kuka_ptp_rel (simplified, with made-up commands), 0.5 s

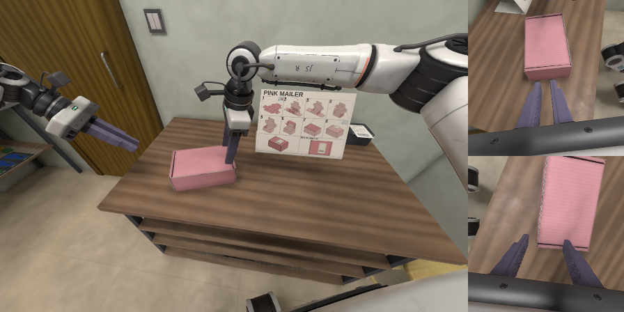R joints 107 29 -99 90 -77 79 -26, 519 -88 838, 12 14 -98, 99 -8 11, 65. L joints 101 38 -105 53 -39 80 -81, 597 199 857, -1 -64 -77, -100 1 0, 17. Torso joints 191. Base. Head -14 43. Camera 151 -20 1165, 71 -17 -68, -24 -97 0

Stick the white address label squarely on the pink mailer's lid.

R: PTP_REL {A1 3.08, A2 22.85, A3 -3.91, A4 20.25, A5 -15.18, A6 -2.83, A7 2.20}
R: GRIP(31.8)
